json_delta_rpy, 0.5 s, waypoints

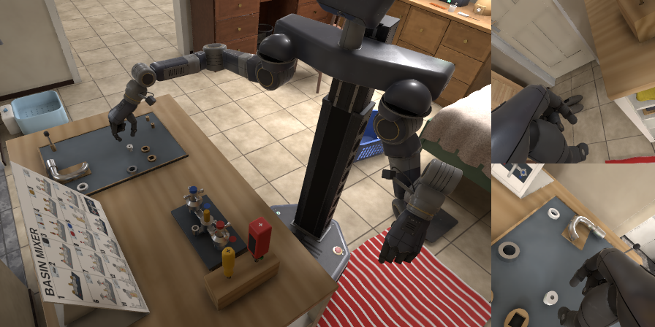R 462 -580 912, 1 0 -100, 97 -25 1, 19, tips 15 23 124, 15 71 125, 6 44 74, -10 40 66, -21 39 60. L 346 349 956, 0 0 -100, -100 0 0, 18, tips 15 -24 125, 15 -69 125, 6 -44 74, -10 -40 66, -22 -39 59. Base. Camera 937 320 1693, -58 -43 -70, -62 78 4

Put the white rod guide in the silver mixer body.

{"right": {"position": {"x": 3.8, "y": 9.3, "z": -41.0}, "rotation": {"roll": -0.1, "pitch": 0.5, "yaw": -0.1}, "thumb": {"thumb_x": 0.1, "thumb_y": -0.1, "thumb_z": 0.0}, "index": {"index_x": -0.2, "index_y": -0.2, "index_z": 0.0}, "middle": {"middle_x": -0.1, "middle_y": 0.2, "middle_z": 0.2}, "ring": {"ring_x": -0.1, "ring_y": -0.1, "ring_z": 0.0}, "little": {"little_x": 0.0, "little_y": 0.1, "little_z": -0.6}}, "left": {"position": {"x": 0.0, "y": -0.1, "z": -0.1}, "rotation": {"roll": -0.1, "pitch": 0.0, "yaw": 0.0}, "thumb": {"thumb_x": -0.2, "thumb_y": -0.1, "thumb_z": 0.1}, "index": {"index_x": -0.1, "index_y": 0.7, "index_z": -0.4}, "middle": {"middle_x": -0.1, "middle_y": 0.6, "middle_z": -0.4}, "ring": {"ring_x": 0.0, "ring_y": 0.0, "ring_z": -0.1}, "little": {"little_x": 0.2, "little_y": 0.1, "little_z": 0.0}}, "base": {"forward": -0.1, "left": -0.1, "turn_left": 0.0}}
